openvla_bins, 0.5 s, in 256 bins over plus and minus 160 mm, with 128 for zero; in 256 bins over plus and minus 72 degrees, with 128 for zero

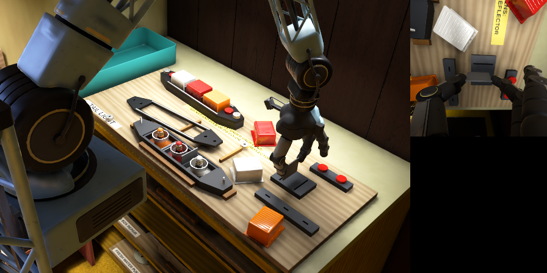R 224 65 1148, -1 79 62, 74 -41 54, 52, tips 0 -39 176, 30 103 173, 0 37 178, -30 97 175. Base. Camera 827, 4 -80 -60

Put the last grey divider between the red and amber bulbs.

32 87 146 128 128 128 63 128 128 128 128 125 129 128 128 128 128 127 129 128 128 128
